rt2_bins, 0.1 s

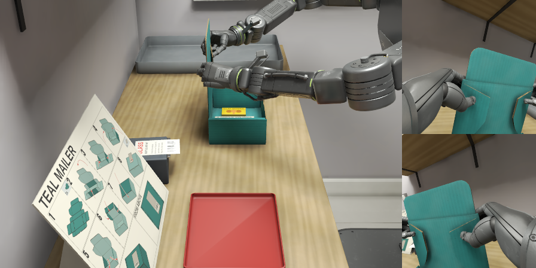R 627 -88 203, 28 85 -44, 92 -11 38, 4, tips 14 28 103, 20 48 104, 3 42 105, -8 35 48, -18 34 43. L 625 83 203, 31 -85 -44, -92 -14 -38, 2, tips 12 -32 103, 20 -50 105, 3 -45 104, -8 -35 49, -18 -35 44. Camera 569 1424 719, 5 -88 -46, -100 -5 -3

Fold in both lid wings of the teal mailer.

0 126 111 129 128 128 128 235 128 128 128 128 129 128 127 129 128 128 128 128 128 128 128 128 129 128 128 128 128 255 128 127 127 128 129 128 128 128 128 128 128 128 128 128 128
